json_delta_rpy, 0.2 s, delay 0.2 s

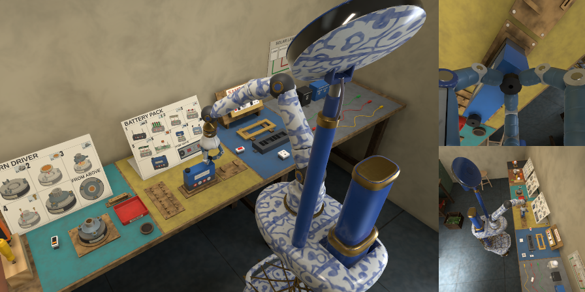R 491 167 130, 1 2 -100, -100 -9 -1, 21, tips 0 -20 132, 16 8 132, -15 8 132. Base. Camera -491 800 1138, 64 -45 -62, -57 -82 0

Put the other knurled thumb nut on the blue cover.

{"arm": {"position": {"x": -0.3, "y": -0.3, "z": -1.0}, "grip": 0.05}}
